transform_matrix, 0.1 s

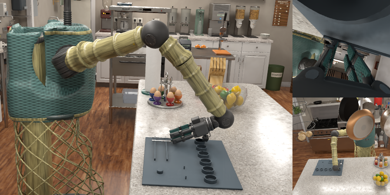R 570 -520 48, -91 12 -40, -13 -99 -1, 28. Base. Camera 260 -2024 665, 11 95 -28, 99 -10 4
matrix: 0.398 -0.125 -0.909 0.570 -0.045 -0.992 0.117 -0.520 -0.916 -0.005 -0.401 0.048; gripper: 0.028
base: 0.000 0.000 0.000

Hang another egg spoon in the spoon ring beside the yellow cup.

matrix: 0.399 -0.125 -0.908 0.570 -0.046 -0.992 0.117 -0.521 -0.916 -0.005 -0.402 0.047; gripper: 0.012
